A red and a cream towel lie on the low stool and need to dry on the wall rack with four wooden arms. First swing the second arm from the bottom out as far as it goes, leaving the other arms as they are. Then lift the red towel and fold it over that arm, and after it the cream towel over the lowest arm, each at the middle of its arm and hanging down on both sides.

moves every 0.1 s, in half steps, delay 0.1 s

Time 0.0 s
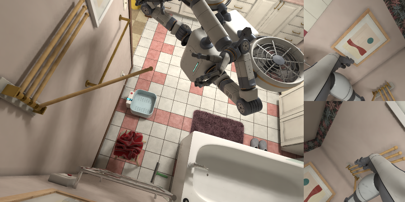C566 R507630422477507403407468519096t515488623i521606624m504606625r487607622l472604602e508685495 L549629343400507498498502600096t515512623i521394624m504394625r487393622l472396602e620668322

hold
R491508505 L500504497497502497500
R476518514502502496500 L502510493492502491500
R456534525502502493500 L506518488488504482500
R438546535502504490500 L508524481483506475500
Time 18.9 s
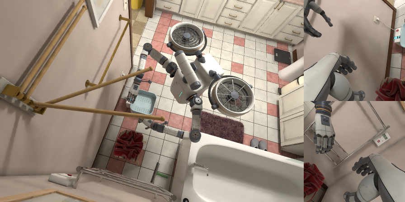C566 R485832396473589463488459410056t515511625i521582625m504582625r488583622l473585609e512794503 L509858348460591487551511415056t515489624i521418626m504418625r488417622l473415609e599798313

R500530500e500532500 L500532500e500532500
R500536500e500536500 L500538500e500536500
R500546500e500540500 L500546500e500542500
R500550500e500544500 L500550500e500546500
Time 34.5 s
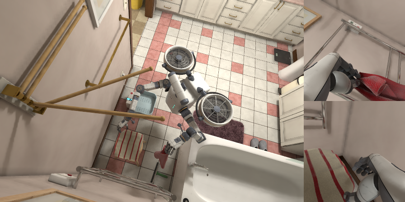C566 R460937354507591458410488459056t515511625i521582625m504582625r488583622l473585609e499885449 L549813288463574444581555519000t513460624i522446627m503448628r488452622l472451610e625844319

hold
hold
hold
hold
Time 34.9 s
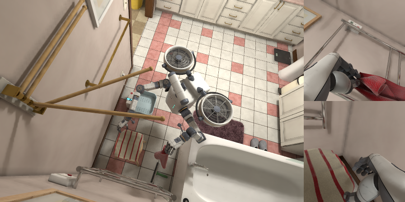C566 R460937354507591458410488459056t515511625i521582625m504582625r488583622l473585609e499885449 L549813288463574444581555519000t513460624i522446627m503448628r488452622l472451610e625844319

hold
hold
hold
hold
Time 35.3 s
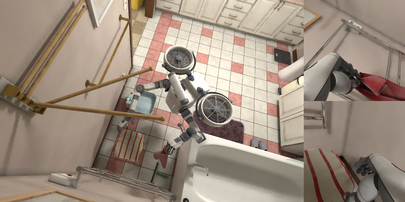C566 R460937354507591458410488459056t515511625i521582625m504582625r488583622l473585609e499885449 L549813288464574444581555519000t513460624i522446627m503448628r488452622l472451610e625844319

hold
hold
hold
hold
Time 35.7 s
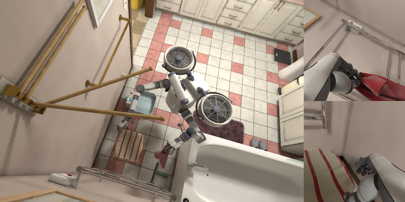C566 R460937354507591458410488459056t515511625i521582625m504582625r488583622l473585609e499885449 L549813288463574444581555519000t513460624i522446627m503448628r488452622l472451610e625844319

hold
hold
hold
hold
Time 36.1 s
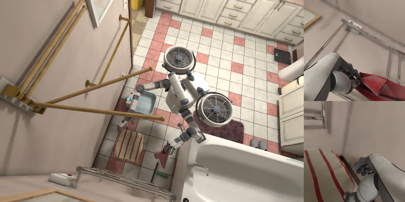C566 R460937354507591458410488459056t515511625i521582625m504582625r488583622l473585609e499885449 L549813288463574444581555519000t513460624i522446627m503448628r488452622l472451610e625844319

hold
hold
hold
hold
